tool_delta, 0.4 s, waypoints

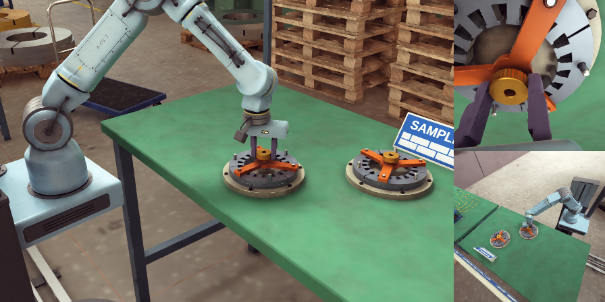R 64 567 1089, 0 100 1, -97 0 25, 38. Base. Camera 636, -1 46 89, 100 2 0

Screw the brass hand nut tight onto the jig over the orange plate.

R484491500500500604489 B500500500
